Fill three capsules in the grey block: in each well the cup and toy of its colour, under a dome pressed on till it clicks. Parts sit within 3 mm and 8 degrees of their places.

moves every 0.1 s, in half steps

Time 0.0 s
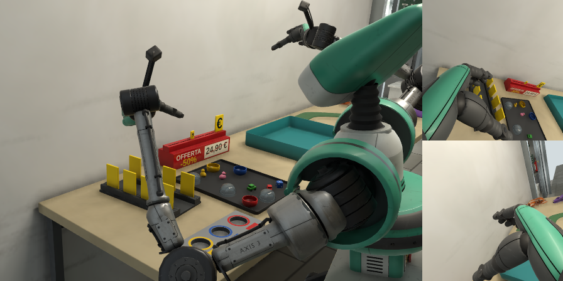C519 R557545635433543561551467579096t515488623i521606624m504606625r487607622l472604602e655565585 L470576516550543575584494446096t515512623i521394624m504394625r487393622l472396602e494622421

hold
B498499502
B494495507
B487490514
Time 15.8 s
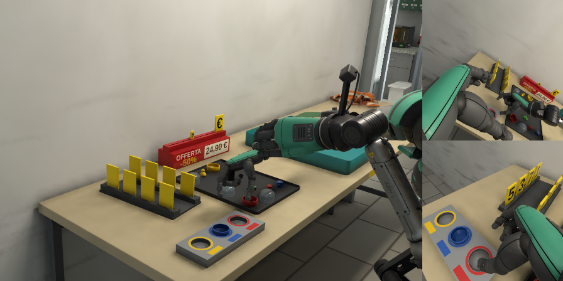C519 R521639540491583445401500516040t515509625i515584626m506544574r490540566l479539560e606610624 L541576483506543590600494495096t515512623i521394624m504394625r487393622l472396602e610622413

R545498607504498499500
R545502607
R543506606502498499500
R540510600502498499500
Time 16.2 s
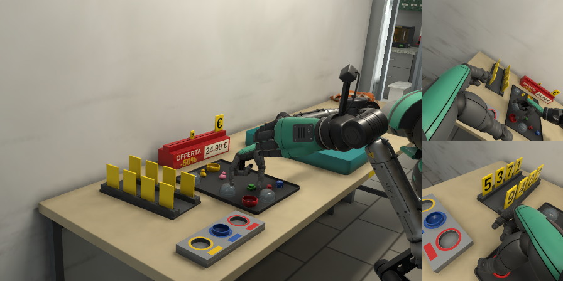C519 R530640561491584446401500515040t515509625i515584626m506544574r490540566l479539560e624601636 L541576483506543590600494495096t515512623i521394624m504394625r487393622l472396602e610622413

R535512587
R528514570
R523514551
R513508532
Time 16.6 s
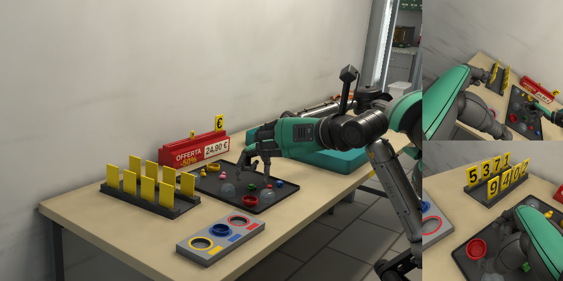C519 R535642575492584446401500515040t515509625i515584626m506544574r490540566l479539560e636592640 L541576483506543590600494496096t515512623i521394624m504394625r487393622l472396602e610622413

R506504515
R501502504502500499500
hold
hold
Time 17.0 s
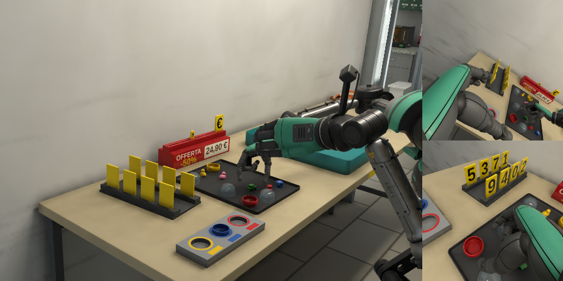C519 R536643576492584447401500515040t515509625i515584626m506544574r490540566l479539560e637591641 L541576483506543590600494496096t515512623i521394624m504394625r487393622l472396602e610622413

R499504487
R497512475
R494522464
R493530462
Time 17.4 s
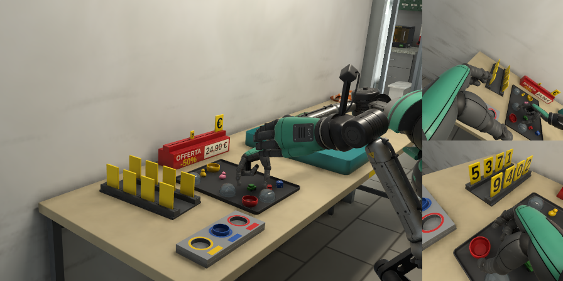C519 R535646570492584447401500515040t515509625i515584626m506544574r490540566l479539560e634594640 L541576483506543590600494496096t515512623i521394624m504394625r487393622l472396602e610622413

R494534468
R496534480
R498530490
R500526496
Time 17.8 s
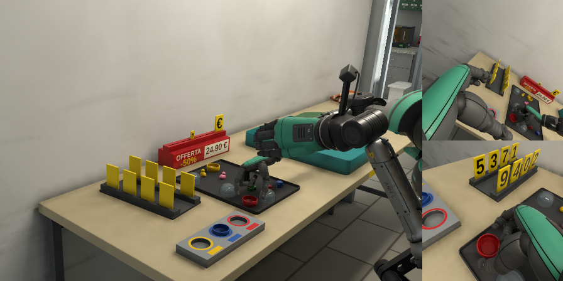C519 R534652567492584447401500515040t515509625i515584626m506544574r490540566l479539560e631598639 L541576483506543590600494496096t515512623i521394624m504394625r487393622l472396602e610622413

R502520499
R501514502
R500506500
R500502500
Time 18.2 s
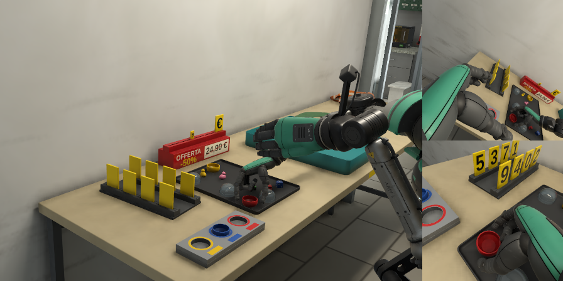C519 R534655567492584447401500515040t515509625i515584626m506544574r490540566l479539560e630599639 L541576483506543590600494496096t515512623i521394624m504394625r487393622l472396602e610622413

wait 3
Rt500504500i500497500
hold
Ri500497500
Rt500503500i500496500
Rt500503500
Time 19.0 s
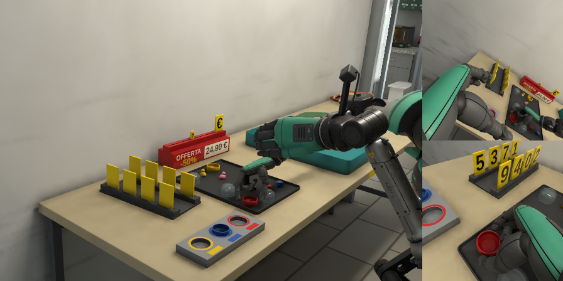C519 R534655567492584447401500515033t515513625i515580626m506544574r490540566l479539560e630599639 L541576483506543590600494496096t515512623i521394624m504394625r487393622l472396602e610622413

Rt500503500i500495500
Rt500504500i500494500
Rt500504500i500494500
Rt500504500i500493500
Rt500502499i500495499
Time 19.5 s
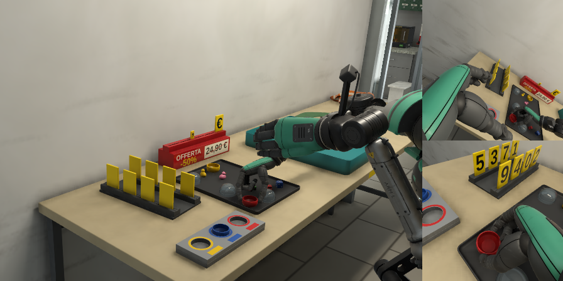C519 R534655567492584447401500515028t515516625i515574626m506543574r490540566l479539560e630599639 L541576483506543590600494496096t515512623i521394624m504394625r487393622l472396602e610622413

Rt500506499i501493498m500500498r500500498l500500498
Rm500500497r500500497l501500497
R500492500t500508499i500493499m500500497
R500480500m500500497r500500497l501501497
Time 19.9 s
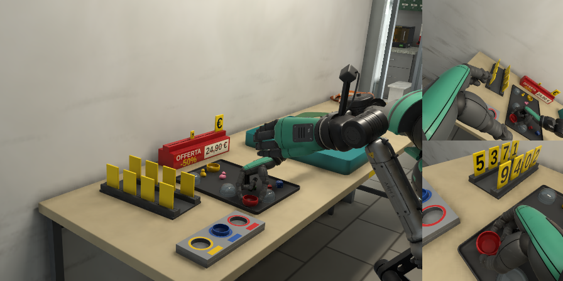C519 R534654567492584447401500515027t515516624i515573625m506544571r490540563l479539557e630599639 L541576483506543590600494496096t515512623i521394624m504394625r487393622l472396602e610622413

R501460497500504500500m500500497r500500497
R501442493500512500500
R497434475500520500500m500500497r500501498l500501498
R491436450500526500500e462512487
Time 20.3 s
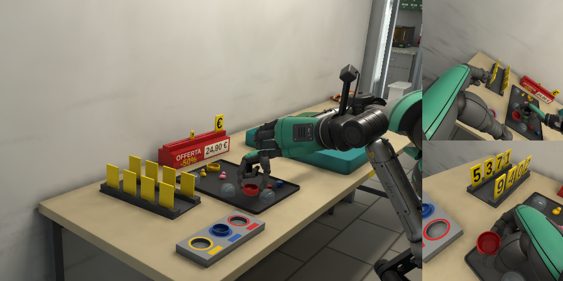C519 R534643564487584448403500524027t515516624i514573625m506544567r490541560l479540554e630598639 L541576483506543590600494496096t515512623i521394624m504394625r487393622l472396602e610622413

R485454426500530500500
R481476411500532500500
R481498411500528500500
R483506421500524500500
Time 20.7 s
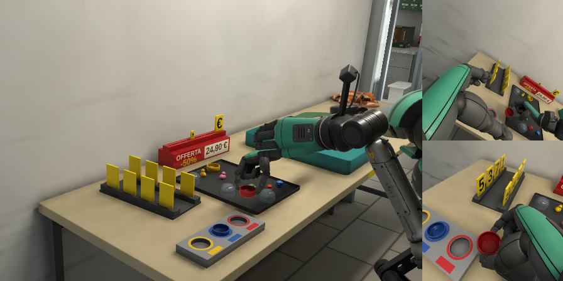C519 R530639547477585452410500543027t515516624i514573625m506544566r490541560l479541554e615606631 L541576483506543590600494496096t515512623i521394624m504394625r487393622l472396602e610622413

R488508438500516500500
R492506454
R493504473
R497502488
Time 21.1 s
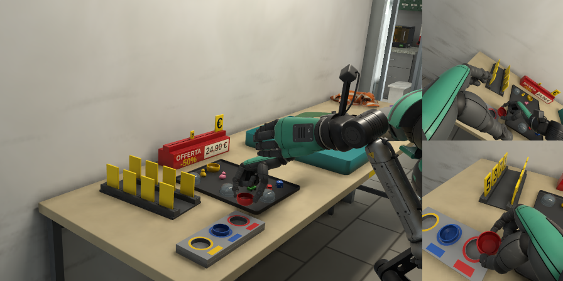C519 R528640539475585453412500548027t515516624i514573625m506544566r490541560l479541554e606612623 L541576483506543590600494496096t515512623i521394624m504394625r487393622l472396602e610622413

hold
hold
R500500500
R499502498
R494506490
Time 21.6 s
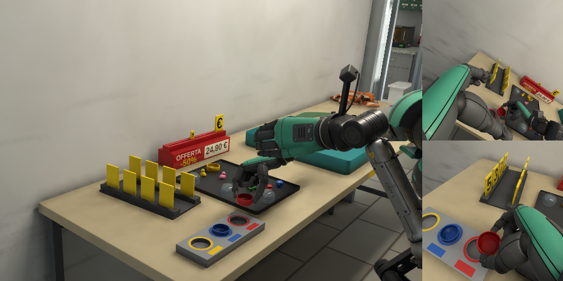C519 R528640539475584453412500548027t515516624i514573625m506544566r490541560l479541554e606613622 L541576483506543590600494496096t515512623i521394624m504394625r487393622l472396602e610622413

R490512480
R485520474
R484528472
R487532479e486512482
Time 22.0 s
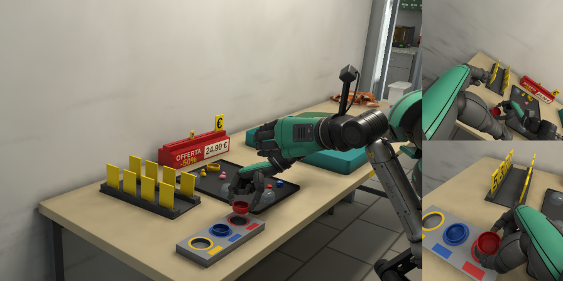C519 R525645533475585453412500547027t515516624i514573625m506544566r490541560l479541554e603616618 L541576483506543590600494496096t515512623i521394624m504394625r487393622l472396602e610622413

R493534488e494508490
R497528497
R501524497
R502518499
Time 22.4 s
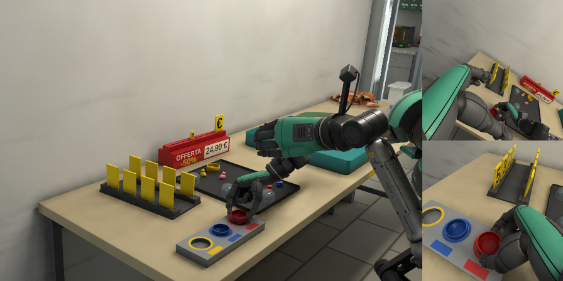C519 R524650532475584453412500548027t515516624i514573625m506544566r490541560l479541554e602617617 L541576483506543590600494496096t515512623i521394624m504394625r487393622l472396602e610622413

R500514500
hold
hold
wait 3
Rt500503500i501496500
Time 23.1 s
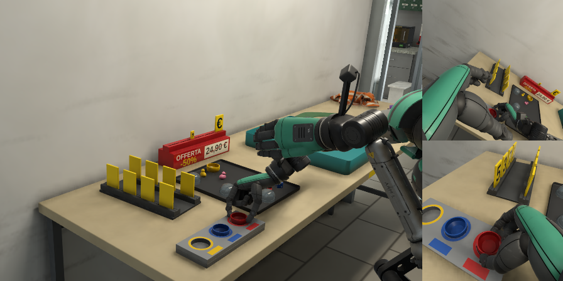C519 R524652532475584453412500548027t515516624i514573625m506544566r490541560l479541554e603618617 L541576483506543590600494496096t515512623i521394624m504394625r487393622l472396602e610622413

Rt500501500i500499500
Rt500499500i500501500
Rt500498500i500502500
Rt500498500i500502500
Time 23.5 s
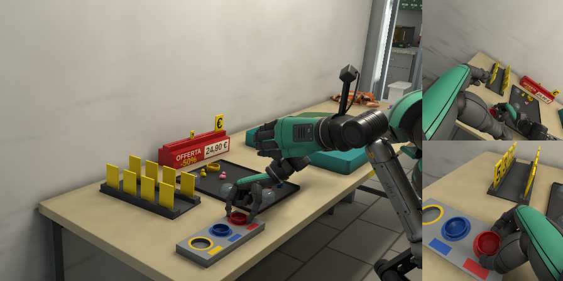C519 R524652532475584453412500548030t515515624i514575626m506544566r490541560l479541554e603618617 L541576483506543590600494496096t515512623i521394624m504394625r487393622l472396602e610622413

Rt500497500i500503500
Rt500492500i500510500m500500503r500500502l500500502
Rt500494500m500500505r500500503l500499504
Rt501497500i501506500m500500506r500500504
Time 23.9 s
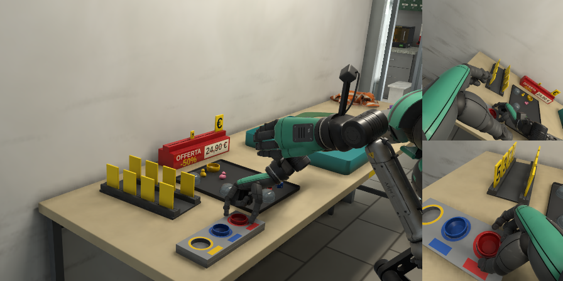C519 R524652532475584453412500548041t515508624i514584626m506543570r490541562l479540556e603618617 L541576483506543590600494496096t515512623i521394624m504394625r487393622l472396602e610622413

Rl500498503
Rm500500503r500500502l500500502
Rr500500502l500500501
R500490500l500500501
R502476499t499500500r500499501
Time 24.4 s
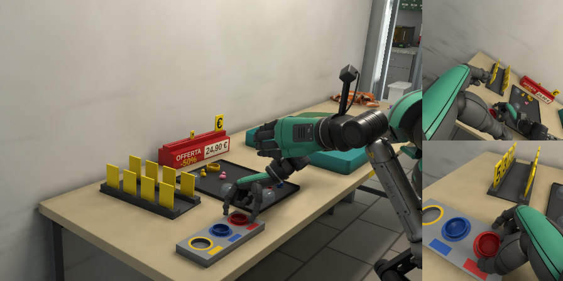C519 R524651532475584453412500548040t516509624i515585626m506543574r490541565l478539559e603618617 L541576483506543590600494496096t515512623i521394624m504394625r487393622l472396602e610622413

R501456513500506500500r500499501
R500442532499514503500
R499442561499524503500
R496458588499532503500e523472536
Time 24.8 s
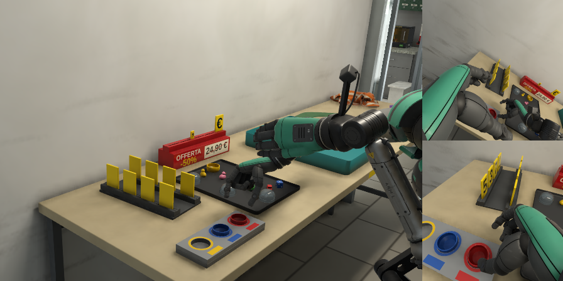C519 R524640541468584456418499558040t515509624i515585626m506543574r490540566l478539559e604615619 L541576483506543590600494496096t515512623i521394624m504394625r487393622l472396602e610622413

R495476605499536503500e534472540
R494488614499538503500e540478540
R495496612498540501500e538480534
R495500610499540503500
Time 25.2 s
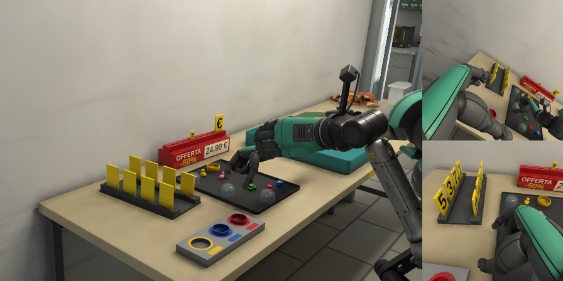C519 R522638563456583465436499577040t515509624i515585626m506543574r490540566l478539559e611610627 L541576483506543590600494496096t515512623i521394624m504394625r487393622l472396602e610622413

R495500605499540503500
R495500605501540502500
R495498605499542503500
R495500605499542503500
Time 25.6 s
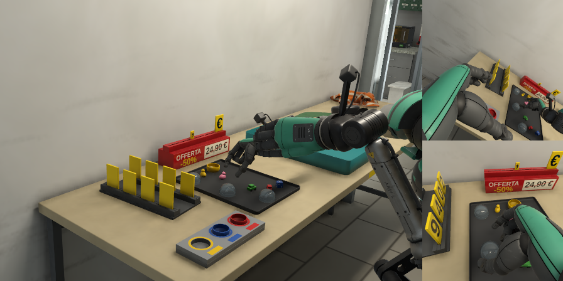C519 R520638585447582478460499592040t515509624i515585626m506543574r490540566l478539559e617607632 L541576483506543590600494496096t515512623i521394624m504394625r487393622l472396602e610622413

R493500606499540503500
R494500608499540503500e515484511
R495504610499540503500e512486508
R495508610501538502500e512488508
